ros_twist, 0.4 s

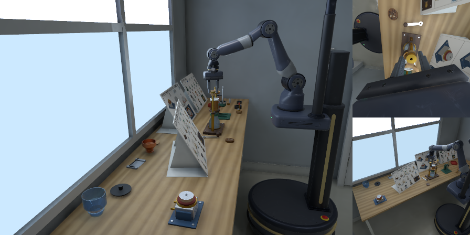R 533 156 1063, 0 1 -100, 90 43 0, 37. Base. Camera 298 1743 1420, 27 -91 -31, -96 -28 -4

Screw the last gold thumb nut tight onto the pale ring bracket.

twist: {linear: {x: -0.001, y: 0.000, z: -0.001}, angular: {x: -0.01, y: -0.02, z: 2.10}}
gripper: {position: 0.037}
cmd_vel: {linear: {x: 0.000, y: 0.000}, angular: {z: 0.000}}
